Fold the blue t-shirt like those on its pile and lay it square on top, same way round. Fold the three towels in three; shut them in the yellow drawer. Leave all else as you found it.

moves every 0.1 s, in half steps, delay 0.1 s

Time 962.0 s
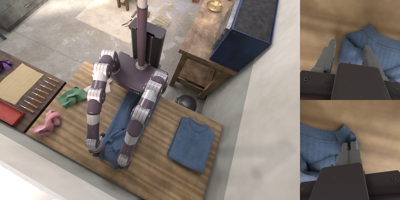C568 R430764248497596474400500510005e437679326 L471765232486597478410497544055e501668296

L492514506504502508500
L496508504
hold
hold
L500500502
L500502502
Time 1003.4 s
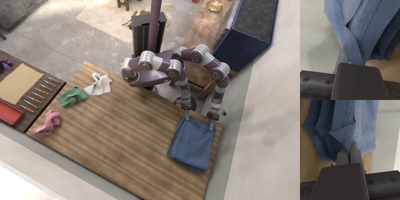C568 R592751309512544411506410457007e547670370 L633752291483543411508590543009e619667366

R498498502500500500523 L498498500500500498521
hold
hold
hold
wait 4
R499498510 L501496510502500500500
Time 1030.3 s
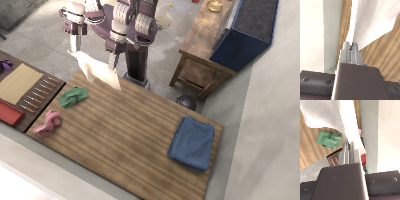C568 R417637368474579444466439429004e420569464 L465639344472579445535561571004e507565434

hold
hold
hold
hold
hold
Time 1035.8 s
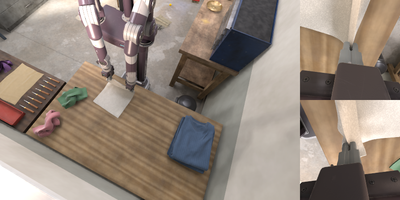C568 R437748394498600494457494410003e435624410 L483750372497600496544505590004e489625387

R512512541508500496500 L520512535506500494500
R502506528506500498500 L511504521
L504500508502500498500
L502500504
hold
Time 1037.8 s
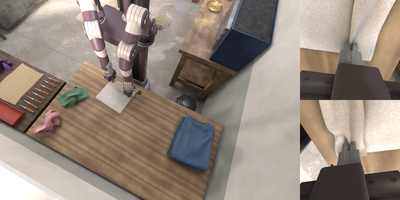C568 R437765395500600499445499416003e435639405 L477766364500600500555500583004e481639373

R496502508
L502504502
hold
R496500506502500500536 L500504500500500500535
R492500498 L496504494
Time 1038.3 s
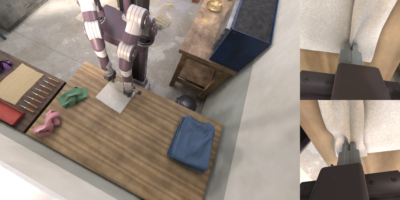C568 R437765395500600499445499416005e434639405 L477766364500600500555500583004e481640373

R489500487 L491502485
R487500485 L489502487
R489498489 L489500487498500500500
R494492494 L492494492
R496486496 L496490496
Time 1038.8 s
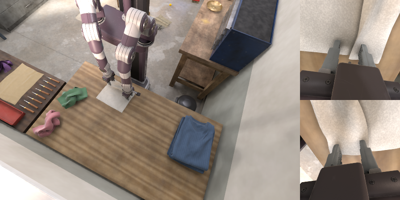C568 R434765392500600500445500416039e432638401 L475766361500600500555500583039e479639369

R496478496 L496480496
R496472496 L496472498
R492466492 L490464491
R489460485 L487460485
R483456479 L483456479
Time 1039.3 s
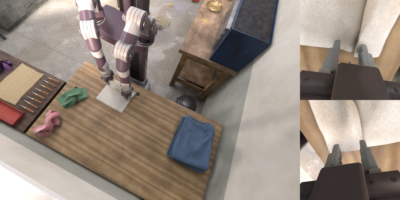C568 R432757389500600500445500416039e431630398 L473759358500600500555501583039e477631367

R481456475 L481456475
R489472485 L489472485
R496492498
L500498502
hold
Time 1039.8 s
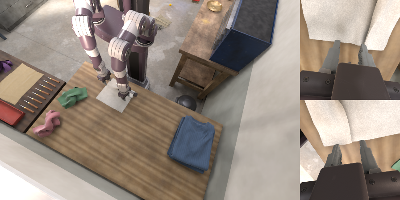C568 R429750385500600500445500416039e429624394 L470751354500600500555500583039e475625363

hold
L500500502
hold
R498500504
L498500504
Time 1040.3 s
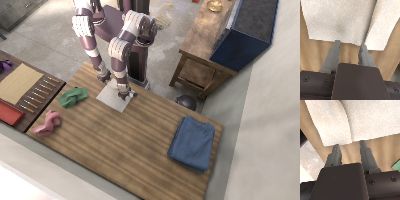C568 R429750385500600500445500416039e428624394 L470752354500600500555500583039e475625363

R498500504
hold
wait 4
R500498502
hold
R498500502
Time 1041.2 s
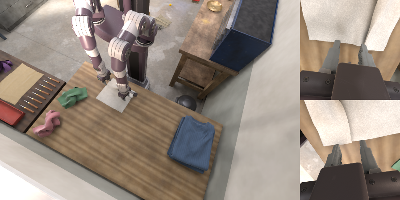C568 R429750385500600500445500416039e428624394 L470752354500600500555500583039e474625363

R498500502498500502500
R498498502
R498498502500500500496 L500498504500500500495
R490502491500500500500 L496502496500498500500
R481506477500498502500 L491506481
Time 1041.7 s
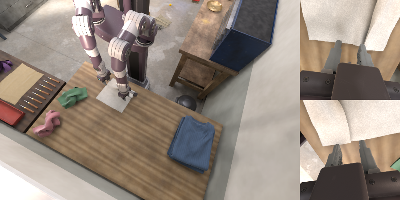C568 R428751384499600499445499416035e428625394 L470752353500600500555500584034e474626362

R478508469500496500500 L488508473500496500500
R478510467500496500500 L486508471
R478510465500496500500 L487506475498496500500
R478508463500496500500 L489508479498496500500
R473512452502496500500 L484512469498494498500
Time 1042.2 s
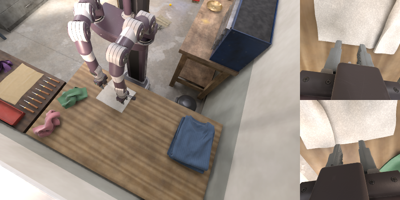C568 R421753375498600498449497414035e423628388 L467755346499600500552500586034e472628357

R464516434504494498500e466538506 L479514455498492498500
R462516432508492496500e463542508 L479514455498494498500
R460514428e461546508 L484512465500496500500
R481502445509492488500 L489504479500496502500
hold
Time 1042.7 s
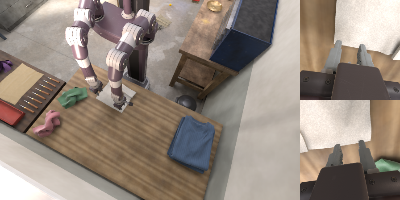C568 R414758362499600501453501412035e416636389 L462759336500600500547500588034e471634355

L500496502498500500500
hold
hold
hold
hold
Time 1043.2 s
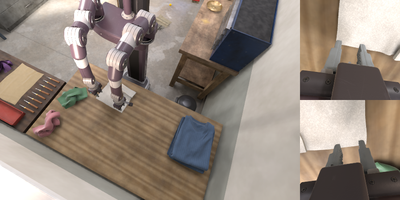C568 R414757361500600500453500412035e415636389 L462758336500600500547500588034e471634355

hold
L498496502
hold
hold
R500500502 L500500502
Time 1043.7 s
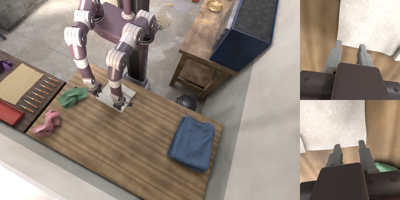C568 R414757361500600500453500412035e415636389 L462758336500600500547500588034e471634355

R500506502 L502504502
R500512502 L502510502
R498518500 L500520502
R498524500 L500526502
R498528502 L502528504
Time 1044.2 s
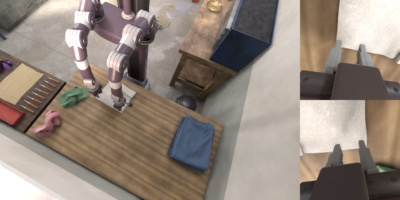C568 R414762361500600500453501412035e415641388 L462763336500600500547500588034e471639355

R498528502 L502526504
R500522502 L500520502
R500514504 L500514502
L500506502
hold
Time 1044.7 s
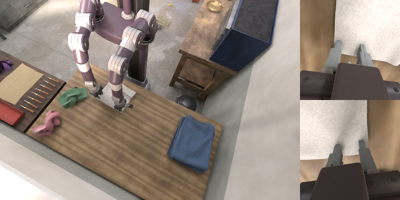C568 R413766361500600500453500412035e415645389 L462767336500600500547500588034e471644355

R500506502
hold
hold
R502504506500500500492 L502504506500500500492
R503504510 L503504510
R503504510500500500493
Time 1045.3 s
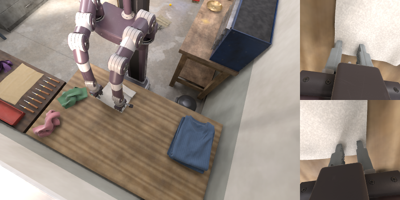C568 R414766361500600499453500412028e415645389 L462767336500600499547501588026e471643355

L504504506500500500495
hold
hold
hold
hold
R503504510502500500492 L504504508502500498492
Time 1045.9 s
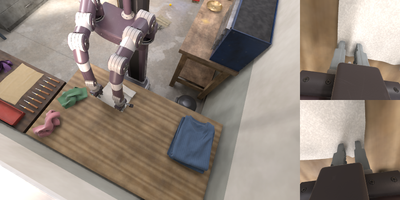C568 R414766362500600499453499412021e415645389 L462767336500600499547501588021e471643355

R503504512 L505504512
R501504510500500500497 L505504510500500500497
R502504508
R502504506502500500500
hold
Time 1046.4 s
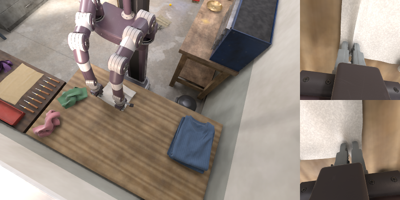C568 R414766362500600499453499412011e416645388 L463767337500600499547501588011e471643355

hold
hold
R503504510500500500496 L505504510502500498496
R505504514 L507504514
R503504512502500500500 L505504510500500500497
R502504508502500500497
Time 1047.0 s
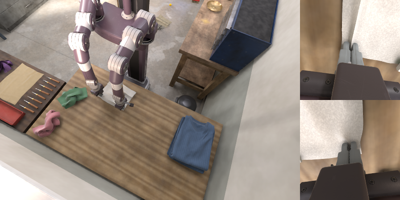C568 R415766363500600499453499412006e416644388 L463767338500600500547500588004e471643355

hold
hold
R498502504502500500540
R496496502502500500540
R494490496500500500540
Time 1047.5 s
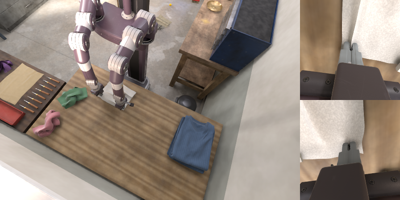C568 R415766364500600500453500412034e416644388 L463767338500600499547501588004e471643355

R494484492500500500511
R496484492
R496488494
hold
hold
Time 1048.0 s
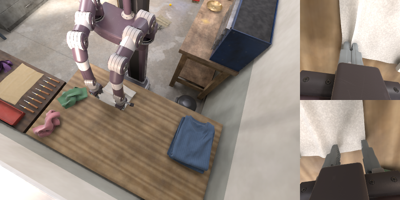C568 R413763362500600500453500412045e415642388 L463767338500600499547501588004e471643355

hold
hold
R502498500
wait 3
R502506504
R506514506
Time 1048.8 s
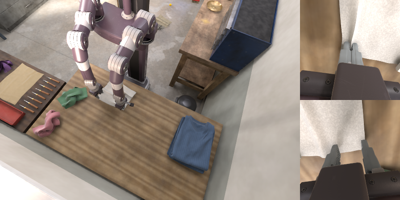C568 R414764362500600500453500412045e416642388 L463767338500600499547501588004e471643355

R506516506
R504514506
R502508504
R502504504
hold
hold
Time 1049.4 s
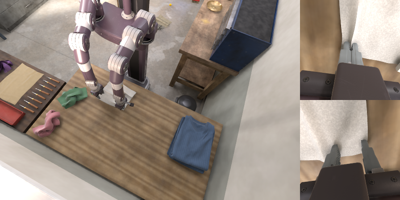C568 R415766362500600500453500412045e416645388 L463767338500600499547501588004e471643355

R504504508500500500492
R505504510
R503504510500500500492
hold
hold
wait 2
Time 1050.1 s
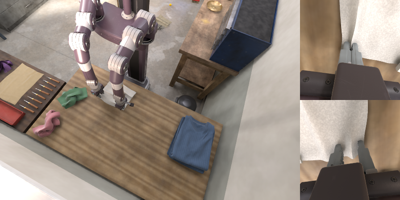C568 R415766363500600499453499412032e417644388 L463767338500600499547501588004e471643355

R502504508502500500492
R503504512
R503504510500500500497
hold
hold
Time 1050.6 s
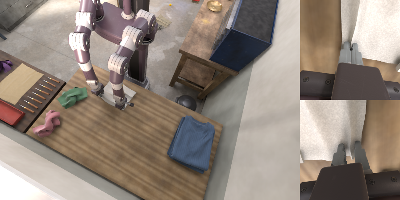C568 R416766364500600499453499412021e417644388 L463767338500600499547501588004e471643355

R502504508502500500492
R503504512
R501504510500500500497
hold
hold
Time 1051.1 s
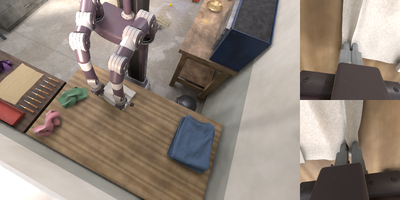C568 R416766365500600499453499412011e417644388 L463767338500600499547501588004e471643355

R503504510502500500496
R505504512
R503504510502500500497
hold
hold
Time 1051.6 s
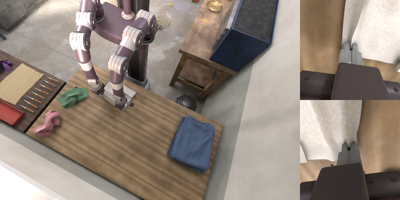C568 R417766366500600500453500412005e418644388 L463767338500600499547501588004e471643355

R500486504496498502500 L505486510498498502500
R500468504492498504500 L505470512494498504500
R502462502492498504500 L504464508492498504500
R502468502494498504500 L504468508492498504500
R500472500494500504500 L502470506492498504500
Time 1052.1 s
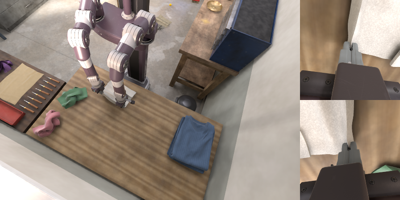C568 R417760366497600494454494411005e419636388 L464761340497600494546507589004e471635356

R500472502494500504500 L500472506494500504500
R502474504494498504500 L500472506494500504500
R502474504494498504500 L502472506494498504500
R500470506492500504500 L502470504494498504500
R497468510492500506500 L500466504492500504500
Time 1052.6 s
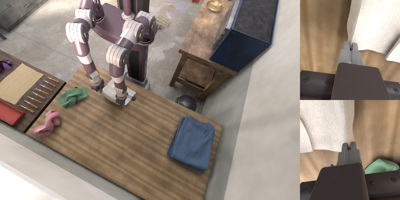C568 R417752365495599489455488411005e420629390 L465754341494599487544514589004e472627358

R497466510492498506500e508466500 L500464502492498504500
R498466508490498505500e508464498 L500464502494498504500
R498466502488498505500e508466498 L498464500492500504500
R500456496482498507500e512460509 L498454500488500505500
R500428492479500509500 L496430498483500509500
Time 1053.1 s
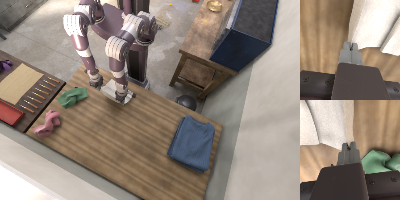C568 R416742365489597479458477412005e422618392 L464743341490597479543523587004e473617360

R498412492479500509500 L496414496481500511500
R494410494479500511500 L494408492479500511500
R491414489481500511500 L493410490479498509500
R489416485481500509500 L493412486479500509500
R489416483481500509500 L491414483481500509500
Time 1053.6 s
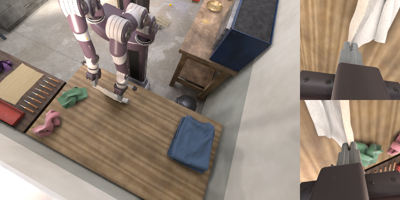C568 R415717361482591462460458418004e424599401 L463719338481590461540543581004e478598369

R489418479483500509500 L489416481486500507500
R488420473486500507500 L485418475486500507500
R482422465486500507500 L482420467486500507500
R478424457486500507500 L478422459488500507500
R477426451488500507500 L475424452488500505500
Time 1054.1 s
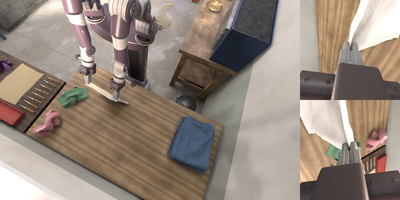C568 R411696353476583450464444425004e423586412 L459697329475583450536556575004e483583380

R479438455490502505500 L477436455488500505500
R482452465490500503500 L482452465490500505500
R489468477 L489468479
R496486492496500502500 L496486494
hold
